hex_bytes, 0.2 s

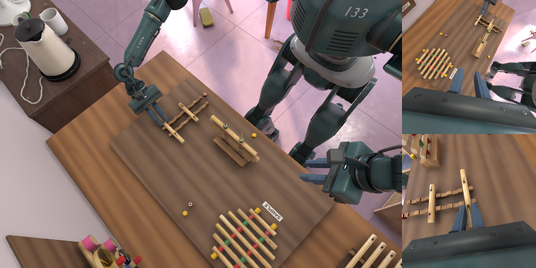R -229 853 445, 48 72 -51, -73 0 -68, 13. L 178 606 173, -51 81 28, 48 0 87, 25. Base. Camera 1721, -9 91 41, 99 10 0

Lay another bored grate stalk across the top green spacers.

8387F57D2800800800FFF800800800800800800C58800800800
